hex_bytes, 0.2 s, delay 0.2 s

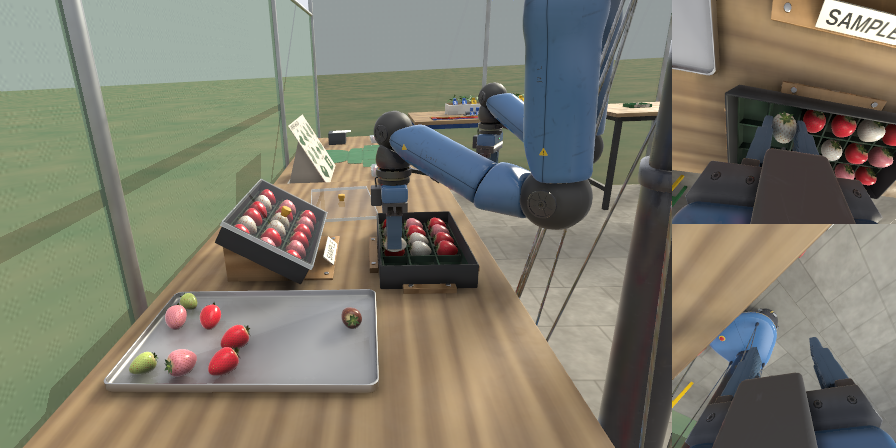R 432 331 1296, 0 100 0, 55 0 83, 71. L 103 350 870, 0 100 0, 7 0 100, 32. Base. Camera 421, -2 34 94, 100 5 0

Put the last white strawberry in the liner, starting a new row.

8008008008008008003FF802805899800800800AD9800800800
